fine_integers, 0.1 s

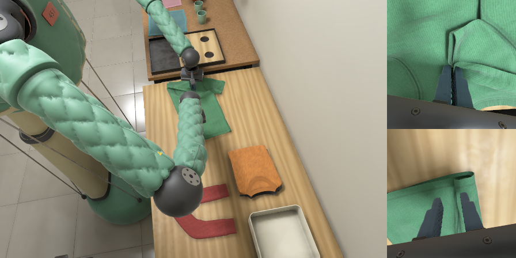R 526 -130 63, 0 0 -100, -100 -8 0, 28. L 569 176 18, 0 0 -100, -95 31 0, 4. Base. Camera 486 -799 1073, 3 56 -83, 99 -16 -6
52551,-13039,6287,-23125,21259,-12,2761,56924,17554,1809,18456,-25410,-29,384,0,0,0

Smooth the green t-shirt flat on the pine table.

52544,-13036,6297,-23125,21259,-16,2761,56491,17592,2712,18505,-25359,-36,86,16,3,0
